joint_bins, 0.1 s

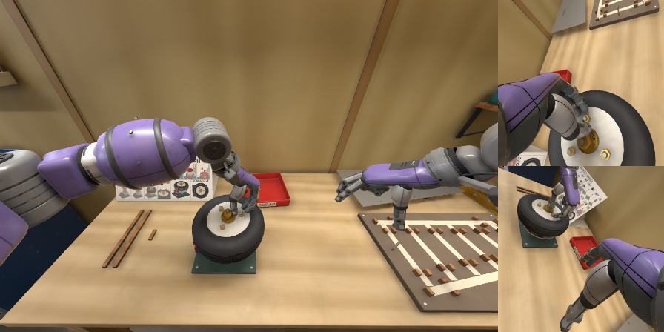R joints 48 64 -2 123 87 -86 -7, 416 -266 1070, 0 0 -100, 70 71 0, 96, tips 15 -12 123, 23 106 124, 6 106 125, -10 40 66. L joints 108 32 -83 104 79 -74 19, 473 22 1006, -15 20 -97, -59 77 25, 20, tips 15 -29 124, 24 -64 125, 7 -64 126, -10 -40 66. Torso joints 456. Base. Head 0 34. Camera 164 0 1360, 83 0 -56, 0 -100 0

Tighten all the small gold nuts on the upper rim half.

129 128 128 128 128 128 128 255 128 128 128 128 128 128 128 128 128 128 128 128 131 128 124 130 124 128 145 52 128 128 128 128 128 128 128 128 128 128 128 128 128 128 128 128 128 128
